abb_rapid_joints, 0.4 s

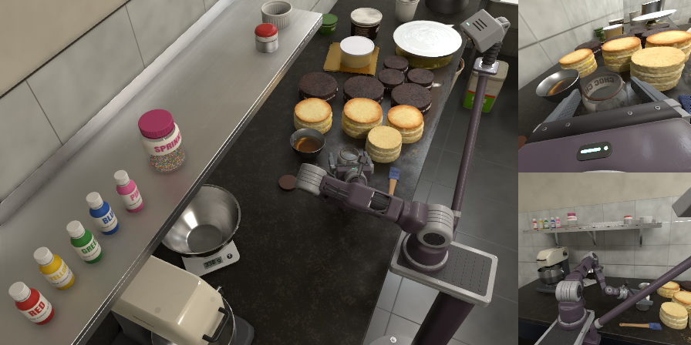R joints -8 76 -31 132 40 -63 41, 436 -325 926, 41 -85 -32, -90 -43 0, 110. Camera 174 739 2071, 34 -57 -75, -89 -45 -6
MoveAbsJ [-7.8,75.7,-31.0,132.1,40.1,-62.9,41.1], vmax, fine, tool0;
g_MoveTo 110.0;

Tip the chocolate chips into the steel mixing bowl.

g_MoveTo 74.0;
